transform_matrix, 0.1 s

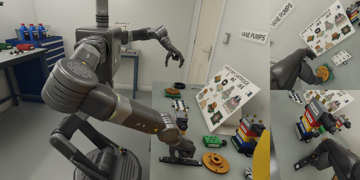R 389 -375 26, 0 0 -100, 81 59 0, 9, tips 14 30 124, 15 64 125, 7 44 74, -10 40 66, -21 39 60. L 413 189 248, 1 0 -100, -100 2 -1, 72, tips 15 -3 125, 23 -90 126, 6 -91 126, -10 -40 66, -22 -39 59. Base. Camera 245 -865 530, -7 91 -41, 99 9 4
right matrix: -0.588 0.809 0.001 0.389 0.809 0.588 -0.002 -0.375 -0.002 -0.001 -1.000 0.026; gripper: 0.009; thumb: 0.014 0.030 0.124; index: 0.015 0.064 0.125; middle: 0.007 0.044 0.074; ring: -0.010 0.040 0.066; little: -0.021 0.039 0.060
left matrix: -0.017 -1.000 0.005 0.413 -1.000 0.017 0.000 0.189 0.000 -0.005 -1.000 0.248; gripper: 0.072; thumb: 0.015 -0.003 0.125; index: 0.023 -0.090 0.126; middle: 0.006 -0.091 0.126; ring: -0.010 -0.040 0.066; little: -0.022 -0.039 0.059
base: 0.000 0.000 0.000

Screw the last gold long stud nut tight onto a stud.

right matrix: -0.586 0.810 0.000 0.389 0.810 0.586 -0.002 -0.376 -0.002 -0.001 -1.000 0.025; gripper: 0.010
left matrix: -0.017 -1.000 0.004 0.413 -1.000 0.017 -0.001 0.189 0.001 -0.004 -1.000 0.247; gripper: 0.073; thumb: 0.015 -0.002 0.125; index: 0.023 -0.091 0.126; little: -0.021 -0.039 0.059
